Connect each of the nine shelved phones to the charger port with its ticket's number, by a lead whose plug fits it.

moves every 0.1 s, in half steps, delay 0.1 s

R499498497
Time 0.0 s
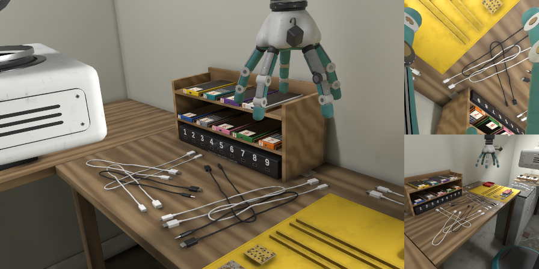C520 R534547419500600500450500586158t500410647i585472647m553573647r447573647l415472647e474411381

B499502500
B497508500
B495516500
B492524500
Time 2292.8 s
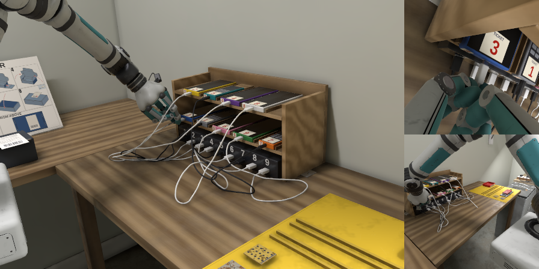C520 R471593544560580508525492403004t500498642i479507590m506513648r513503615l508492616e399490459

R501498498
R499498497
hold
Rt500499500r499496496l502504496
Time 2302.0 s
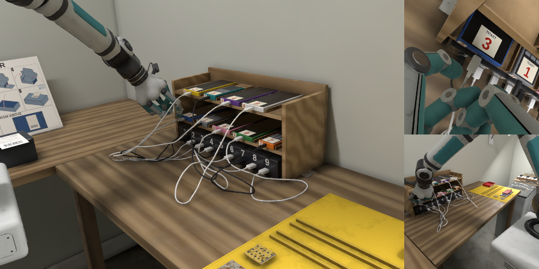C520 R470587542550582527535510407031t500470639i479507590m517523646r512503614l508493616e398483447

Rt500500501
Rt500490502m498497500r496486500l506512499
Rt500489502r491494508l494508509
Rm498497500r482506516l483504515
Rt500496501r482507515l481503515
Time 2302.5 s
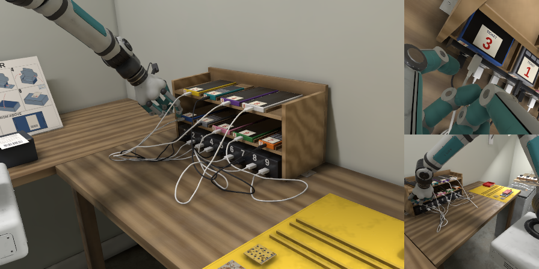C520 R469587542550582527535509407034t500463641i480507592m515521647r511502621l506493623e398483447

Rr484510513l481500513
Rt500499501r486514511l480497511
Rt500499501r487516510l480494509
Rt500498501r487517508l481494507
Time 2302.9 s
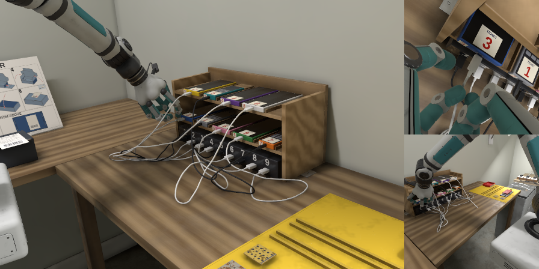C520 R469587542550582527535509407041t500459642i480507593m514520646r489516640l480493641e398483447

Rt500498501r490513505l486496504
Rt500498501
Rt500498502
Rt500497502l499499500
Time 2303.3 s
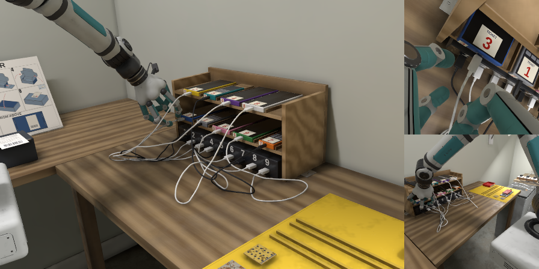C520 R469587542550582527535509407055t500456644i480507593m514520646r478531646l463489646e398483447

Rt500496502
Rt500507501m498497500
Rt500520501
Rt500521500
Rt500514500
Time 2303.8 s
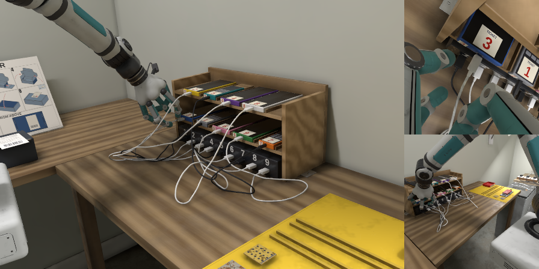C520 R469587542550582527535509407050t500461646i480507593m513518647r477531646l463488646e398483447

hold
hold
hold
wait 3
R503502499
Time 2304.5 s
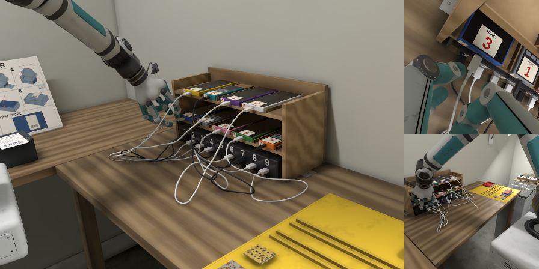C520 R469587542550582527535509407040t500475646i480507593m512517646r477531646l463488646e398483447

R504508500500498500500
R504514500
R505516503502498501500
R503516502
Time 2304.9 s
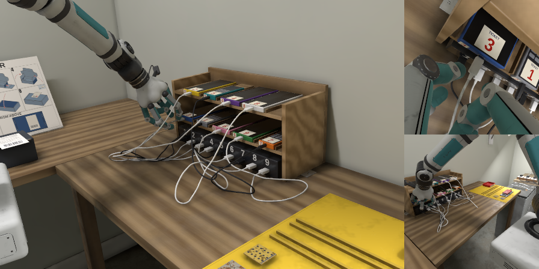C520 R470590542549583528536509407040t500475646i480507593m512517646r477531646l463488646e399483448

R503512499501498498500
R501508498
R501504498500500500500
hold
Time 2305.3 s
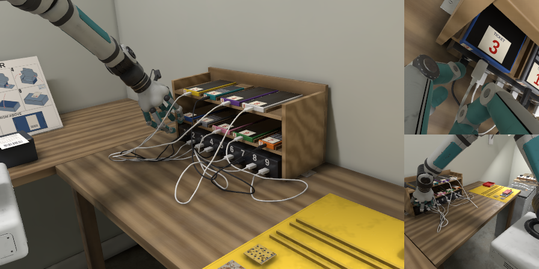C520 R471593543549582529537510408040t500475646i480507593m512517646r477531646l463488646e400484450

hold
hold
Rt500515501m494492500
R499498497
Rt500514499m494492499
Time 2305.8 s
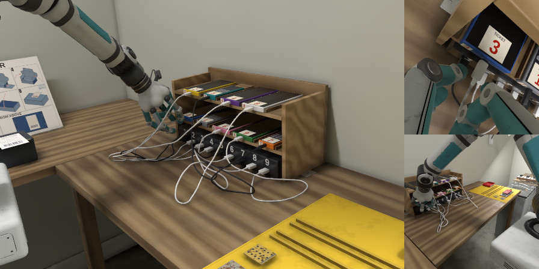C520 R471593543549582528537510408029t500486648i480507593m509512647r477531646l463488646e400485450

Rm496494499
Rm497496500
Rt500504499m496494499
Rt500504499m495492498
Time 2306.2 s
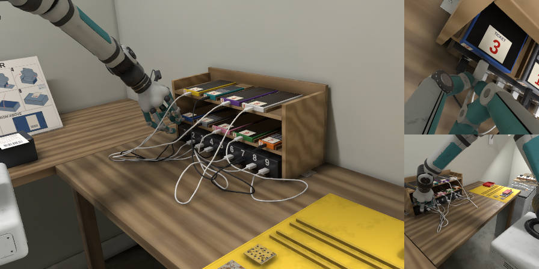C520 R471593543549582528537510408023t500491647i480507593m506508648r477531646l463488646e400485450

Rt500505498m494491497
Rt500506497m494490495
Rt500507496m494490493
Rt500508494m499495496
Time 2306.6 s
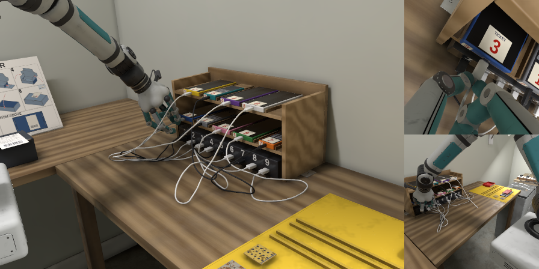C520 R471593543549582528537510408021t500491648i480507593m504507649r477531646l463488646e400485450

hold
hold
R503498499
R503498502
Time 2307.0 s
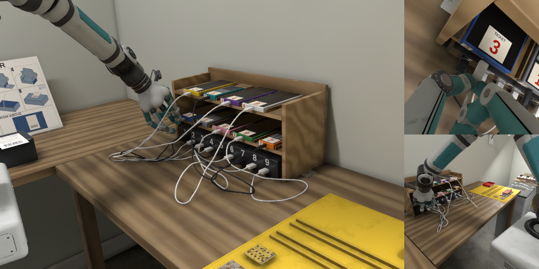C520 R471593543549582528537510408021t500492646i480507593m505508648r477531646l463488646e400485450

R505496503500498500500
R507496504
R509496505
R510496508t500498502m501497498
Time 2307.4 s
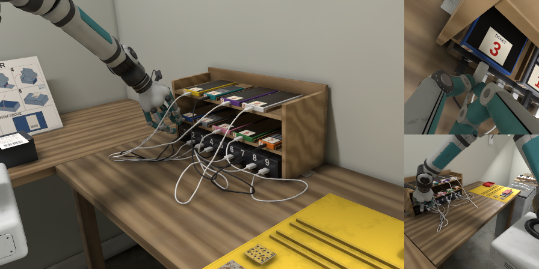C520 R471593543549583528538509408021t500493645i480507593m504509648r477531646l463488646e400485451

R511496509503498499500t500497503m501494497
R512498507t500496504m502492496
Rt500494505m503488496
Rt500493505m504485495
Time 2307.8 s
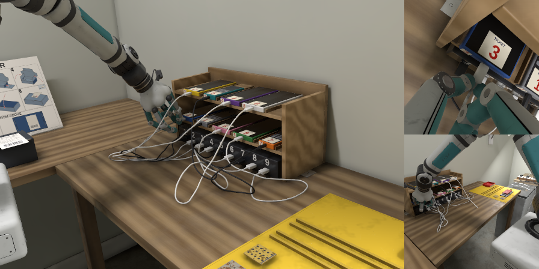C520 R472593544548583529539510408021t500493646i480507593m504510647r477531646l463488646e401486451

R510498503t500492504m504483494
R506498501
R504498500500502500500
R503498502
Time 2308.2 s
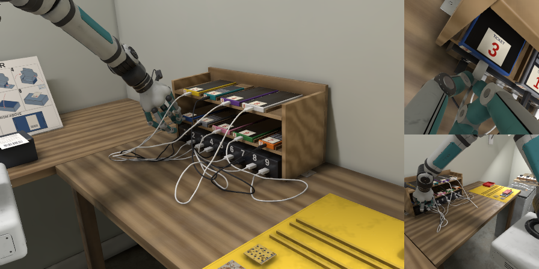C520 R472593543548583529538510408022t500489649i480507593m506505647r477531646l463488646e401485450

R503498504501502498500t500503496m498502500
Rt500506493m497504500
Rt500508491m496504500
Rt500508493m497501499
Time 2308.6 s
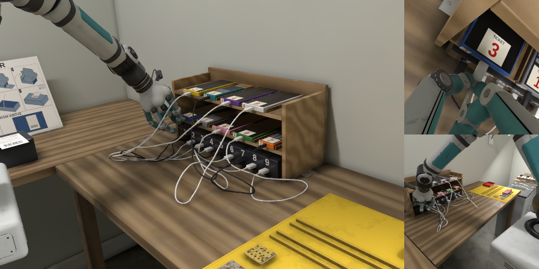C520 R472593544549582528537510408022t500492645i480507593m504509647r477531646l463488646e401485451

Rt500506497m499497498
Rt500503502m502492498
R498496495
R497496494
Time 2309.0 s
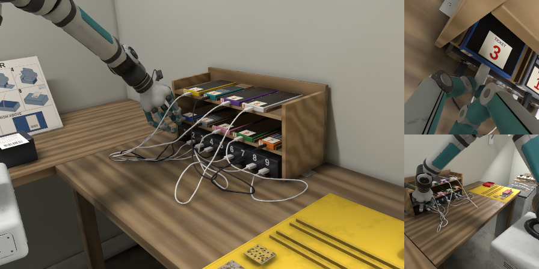C520 R472593544549582528537510408020t500495644i480507593m503511647r477531646l463488646e401485451

Rt500494504m503492498
Rt500491504m503490496
Rt500490504m502489495
Rm502491495
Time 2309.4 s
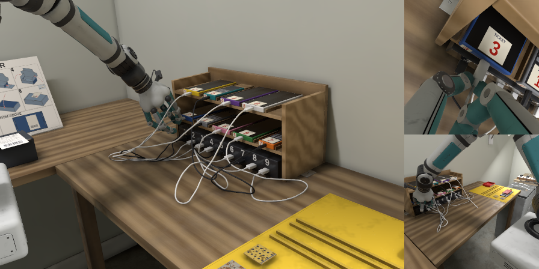C520 R472593543549582528537509408022t500489648i480507593m505506646r477531646l463488646e400485450

R500496500t500499499m501493496
Rt500495498m509506501
Rt500487498m508507501
Rt500486498m508507501
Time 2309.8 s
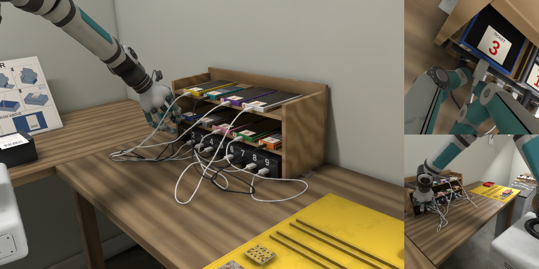C520 R472593543549582528537509408030t500480648i480507593m508508645r477531646l463488646e400485451

Rt500491499m507507500
Rm506509499
Rm504510501
Rm501506502
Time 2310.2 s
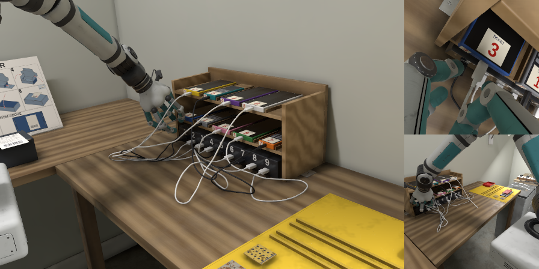C520 R472593544549582528537510408043t500472647i480507593m515515644r477531646l463488646e400485451

Rm499503502
hold
hold
R497496496500498500500
hold
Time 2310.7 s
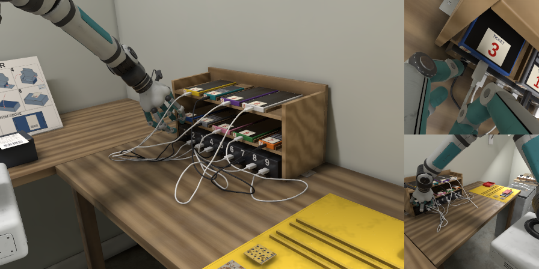C520 R472593544549582529538510408045t500472647i480507593m515520647r477531646l463488646e400485451

R497496496500498500500
R499496497
hold
hold
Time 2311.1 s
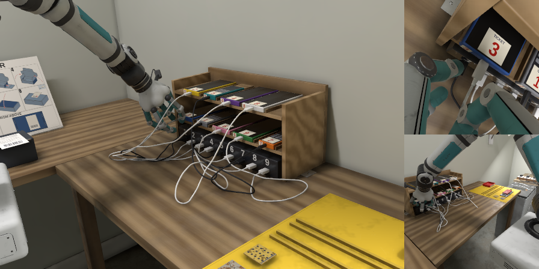C520 R472592543549582529539509408045t500472647i480507593m515520647r477531646l463488646e400485450

Rt500510500m494492500
R499498497t500514502
Rt500515501m494492500
Rt500513499m494492499
Rm495494500
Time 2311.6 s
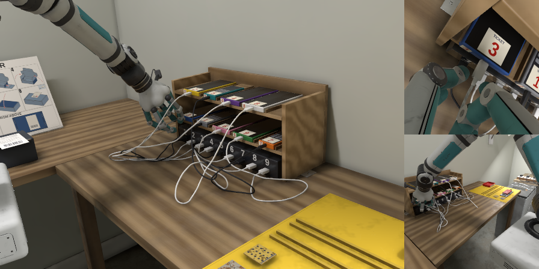C520 R472592543549582529539509408029t500486648i480507593m509512647r477531646l463488646e400485450

hold
Rt500503499m497496499
Rt500503498m496494497
Rt500504497m495492496
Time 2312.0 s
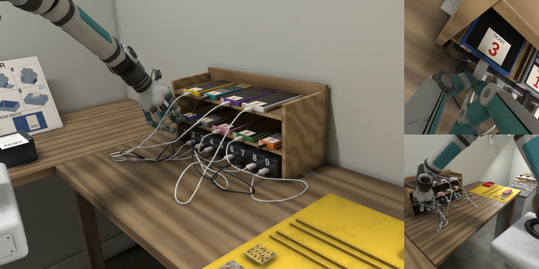C520 R471592543549582529539509408023t500491647i480507593m506509648r477531646l463488646e400485450

Rt500505497m495491495
Rt500506497m494490494
Rm495490493
hold
R503498499
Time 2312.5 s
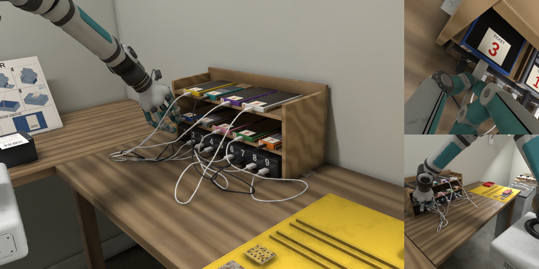C520 R471592543549582529539509408021t500491647i480507593m505507647r477531646l463488646e400485450

R503498502500498500500
R505496503
R507496504502498501500t500501500m501498499
R509498505
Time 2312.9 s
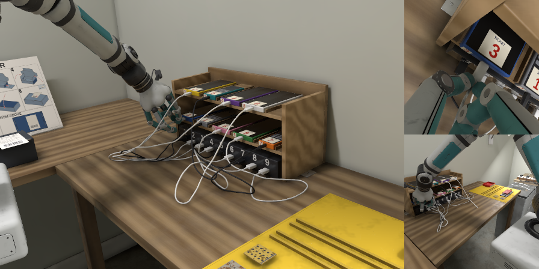C520 R472593544548583529540510409021t500492647i480507593m504508647r477531646l463488646e401485450

R510498508m503496499
Rm504493498
Rt500499500m505489497
R506496501t500497501m506486497
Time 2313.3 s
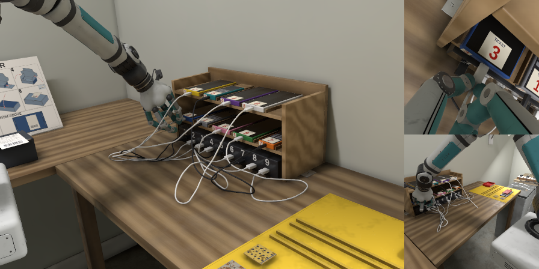C520 R472593544548583529540510409021t500493646i480507593m504510647r477531646l463488646e401485451

R503496499
R501498498
R500498500501502498500
R498496499t500504499m500500499
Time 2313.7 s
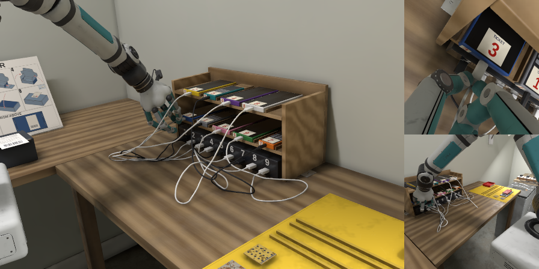C520 R472593543548583529539510409022t500490647i480507593m505506647r477531646l463488646e401485450

R498496499t500506498m499501498
R497498498t500508497m499502498
R496498495t500508496m498499497
Rt500506496m497495496
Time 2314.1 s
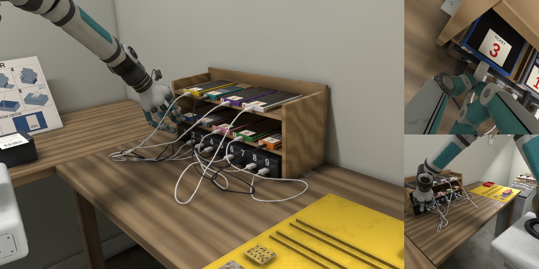C520 R471593543548582529539510408022t500493647i480507593m506510647r477531646l463488646e400485450

Rt500504496m496491496
hold
hold
Rt500492500m505508500
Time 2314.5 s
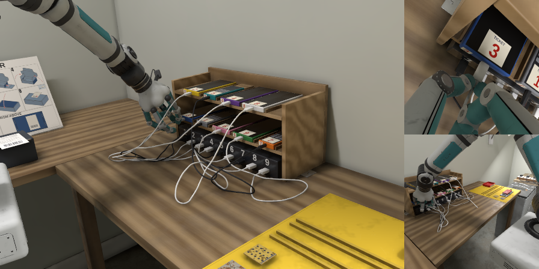C520 R471592543548582529539510408021t500493646i480507593m505509647r477531646l463488646e400485450

Rt500486499
Rt500486498m505509500
Rt500484498m507508500
Rt500489501
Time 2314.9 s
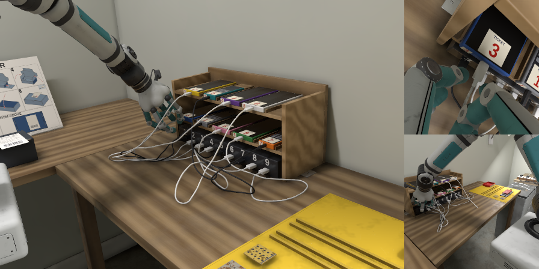C520 R471592543548582529539510408038t500477644i480507593m510517646r477531646l463488646e400485450

Rt500494502m504503500
Rt500498503m502501501
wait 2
R496492500m500499500
R491486500
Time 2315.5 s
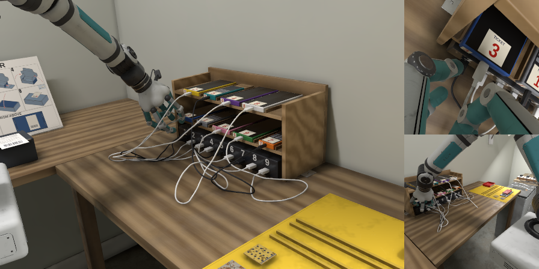C520 R471592543549582529539510408046t500471647i480507593m515520647r477531646l463488646e400485450

R484480500
R478476502
R471470507
R464466507
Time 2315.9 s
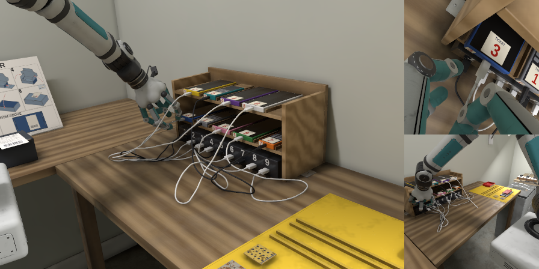C520 R468589544549582529539510408046t500471647i480507593m515520647r477531646l463488646e398483448

R458460502
R453452494
R451442484
R450434475500502500500
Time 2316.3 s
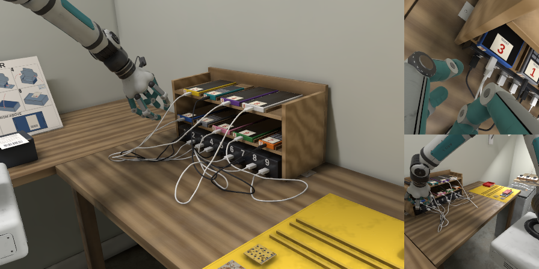C520 R458579544549582529539510408046t500471647i480507593m515520647r477532647l463488646e391479441

R456430460501506498500
R464428450500508496500
R472428443499510493500
R476430441500510491500
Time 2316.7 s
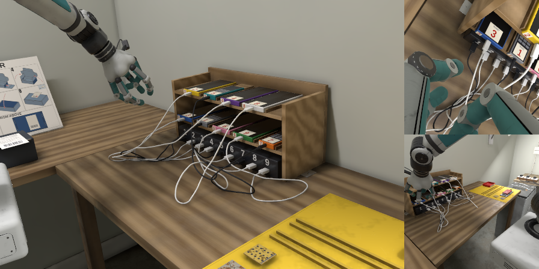C520 R450566537551581528536509407046t500471647i480507593m515520647r477532647l463488646e386475431

R480442450501508494500
R485458464500506496500
R494480483
R498494495498502499500
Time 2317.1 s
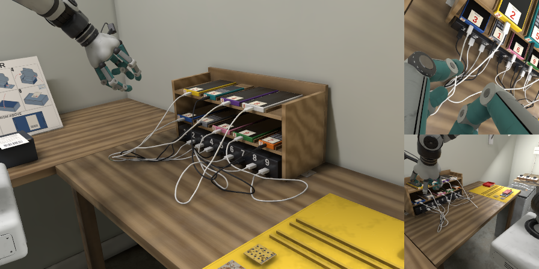C520 R445553526557578526531509405046t500471647i480507593m515520647r477532647l463488646e381472418

R501498498
hold
Ri500500501l499500500
Rt500492503i506498518m505508503r496506502l493498502
